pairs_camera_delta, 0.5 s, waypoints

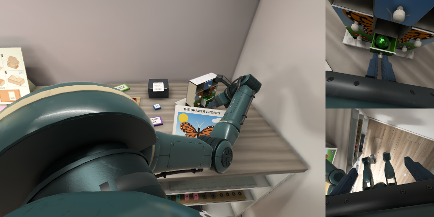R 370 96 124, 0 76 65, 55 54 -64, 110. L 242 -20 695, -33 31 89, 83 -36 43, 10. Base. Head 57 40. Camera 504, 0 -76 -65

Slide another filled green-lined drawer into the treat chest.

L: position x=-7 y=-7 z=+9 grip=-10 | base forward=+0 left=+0 turn_left=+0.0 | head pan=-0.1 tilt=+0.0
